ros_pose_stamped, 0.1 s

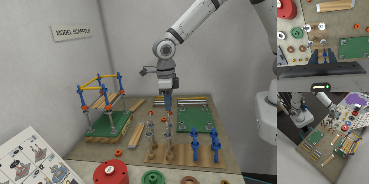R 489 302 1017, 0 0 -100, 26 -97 0, 32. Base. Camera 263 864 1317, 50 -79 -35, -86 -49 -14
pose: {position: {x: 0.4888, y: 0.3021, z: 1.0172}, orientation: {x: 0.992, y: 0.129, z: -0.002, w: 0.000}}
gripper: {position: 0.0323}
base: {forward: 0.0000, left: 0.0000, turn_left: 0.000}

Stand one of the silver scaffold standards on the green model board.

pose: {position: {x: 0.4947, y: 0.3017, z: 1.0049}, orientation: {x: 0.991, y: 0.133, z: -0.002, w: 0.002}}
base: {forward: -0.0001, left: 0.0000, turn_left: 0.000}
